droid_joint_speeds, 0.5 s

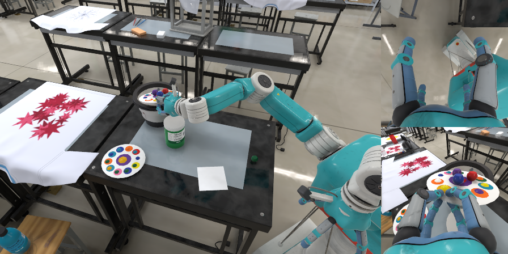R joints 132 85 -116 78 -131 89 49, 563 -667 1030, 24 -90 -37, -67 13 -73, 14, tips 0 -11 122, 12 0 122, 0 16 122, -15 0 123. L joints 145 25 -82 57 -49 107 -21, 417 -34 1050, 0 0 -100, 0 -100 0, 126, tips 0 73 123, 73 0 123, 0 -73 123, -73 0 123. Torso joints 202. Camera 803 6 1563, -35 -64 -68, -88 47 1

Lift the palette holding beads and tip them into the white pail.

[0.07, -0.02, 0.09, -0.30, 0.31, -0.07, -0.21, 1.00, 0.000, 0.000, 0.002, 0.002, 0.001, 0.003, 0.000, 0.000, 0.000, 0.000, 0.002, 0.002, 0.00, 0.00, 0.00, 0.00, 0.00, 0.00, 0.00, 0.00, 0.000, 0.000, 0.000, 0.000, 0.000, 0.000, 0.000, 0.000, 0.000, 0.000, 0.000, 0.000, 0.000]
